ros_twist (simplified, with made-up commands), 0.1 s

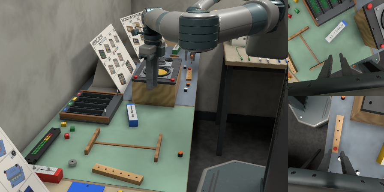R 443 -304 863, 1 0 -100, 98 19 1, 32. L 445 378 964, 0 0 -100, -16 -99 0, 26. Base. Camera 76 1471 1451, 31 -85 -42, -94 -35 1

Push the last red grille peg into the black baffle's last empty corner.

right_twist: {linear: {x: 0.000, y: 0.000, z: 0.000}, angular: {x: 0.00, y: 0.00, z: 0.00}}
right_gripper: {position: 0.032}
left_twist: {linear: {x: 0.003, y: 0.002, z: -0.002}, angular: {x: 0.00, y: 0.00, z: 0.00}}
left_gripper: {position: 0.026}
cmd_vel: {linear: {x: 0.000, y: 0.000}, angular: {z: 0.00}}
